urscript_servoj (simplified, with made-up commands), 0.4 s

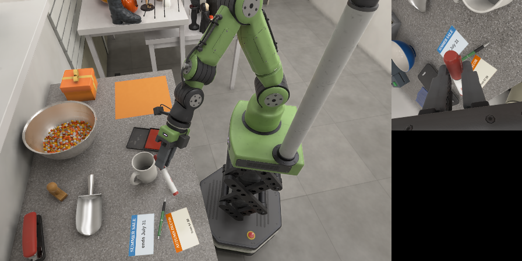R joints -6 22 35 128 -2 1 -117, 334 292 187, 29 50 -82, -37 -73 -58, 18. Torso joints 307. Camera 176 673 834, 9 -62 -78, -99 -16 0
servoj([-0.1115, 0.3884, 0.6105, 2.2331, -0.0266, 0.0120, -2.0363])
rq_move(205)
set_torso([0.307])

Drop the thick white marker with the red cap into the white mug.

servoj([-0.1720, 0.3539, 0.5595, 2.1237, 0.1436, 0.0687, -2.2594])
rq_move(230)
